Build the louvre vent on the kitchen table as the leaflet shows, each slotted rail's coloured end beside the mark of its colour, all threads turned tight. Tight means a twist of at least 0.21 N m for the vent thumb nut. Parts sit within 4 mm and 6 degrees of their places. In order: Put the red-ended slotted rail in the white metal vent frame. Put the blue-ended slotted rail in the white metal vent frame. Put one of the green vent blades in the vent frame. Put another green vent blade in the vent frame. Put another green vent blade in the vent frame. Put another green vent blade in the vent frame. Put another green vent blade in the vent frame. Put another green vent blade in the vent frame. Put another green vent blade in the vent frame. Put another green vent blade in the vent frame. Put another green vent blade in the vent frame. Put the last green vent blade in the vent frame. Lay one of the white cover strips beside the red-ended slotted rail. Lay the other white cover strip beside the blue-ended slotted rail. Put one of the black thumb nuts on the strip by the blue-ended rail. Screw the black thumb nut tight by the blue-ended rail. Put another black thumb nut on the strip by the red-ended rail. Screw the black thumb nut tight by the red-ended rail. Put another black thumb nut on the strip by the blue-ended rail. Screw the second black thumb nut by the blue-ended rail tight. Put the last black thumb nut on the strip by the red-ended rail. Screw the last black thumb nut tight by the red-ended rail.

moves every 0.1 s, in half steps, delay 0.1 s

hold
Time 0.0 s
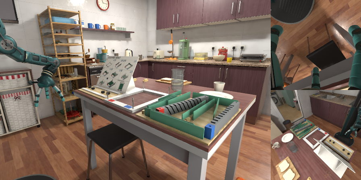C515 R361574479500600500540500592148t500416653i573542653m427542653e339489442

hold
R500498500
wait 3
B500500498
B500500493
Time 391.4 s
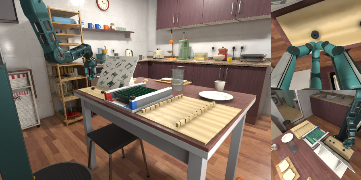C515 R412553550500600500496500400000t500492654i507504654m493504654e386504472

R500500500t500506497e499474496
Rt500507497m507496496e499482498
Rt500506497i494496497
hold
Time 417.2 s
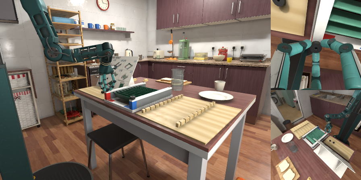C515 R455556479501600500545500411025t500480653i518511653m482511653e397499453

R499500498498610501500t500507496i490495495m511494494
R499500498500616500500t500509496i489494494m513492493
R498500501500616500500i490494495m512493494
R498498501499614498500t500505498i494497497m507496497
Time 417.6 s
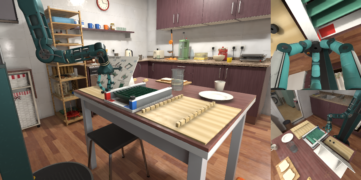C515 R455556479499600500472499404022t500480652i517510652m483510652e387501452

R498498501500610497500t500501500i499500500m501499500
R498498501500588497500t500499500i501501500m499501500
R500498500500514497500t500498500i501501500m498501500
R500500500499442498500t500498500i502501500m498501500
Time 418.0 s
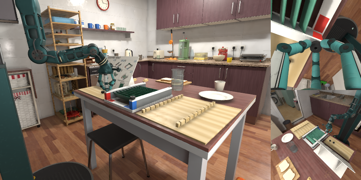C515 R455556479499600500419500442025t500479652i518511652m482510653e378502450

R500500500500400500500
R500500500500388500500t500499500
R502500499500384500500
R502500499500382500500t500502500i499499500m502499500
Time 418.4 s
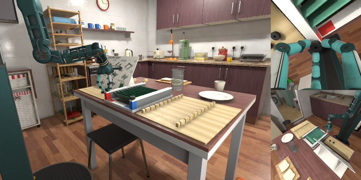C515 R455556479500600500474500404029t500477652i520511652m481511653e383502451

R501500502501384502500t500505500i496498500m505497500
R500500500500394503500
R500500500500466503500t500505500i499499500m502499500
R502500499498550501500t500502498i496498498m505497497
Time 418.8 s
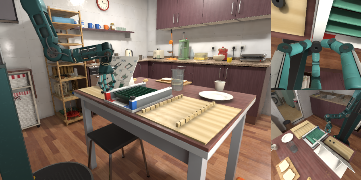C515 R455556479501600500547500412025t500480653i518511653m482510654e396500453

R500500500498602501500t500506497i492495496m509495495
R499500498500616500500t500509495i488493494m514492492
R500500500500616500500m513493494
R500500500499614498500t500507497i491495496m510494495
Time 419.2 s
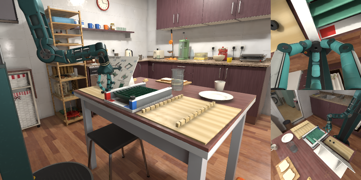C515 R455556479499600500480500402022t500480652i517510652m484510652e388501452

R500500500499612498500t500503499i497498499m503498499
R499498498500606497500t500499500i501500500m499500500
R500498500500576497500t500498500i502501500m499501500
R500500500500536497500t500498500i502501500m498501500
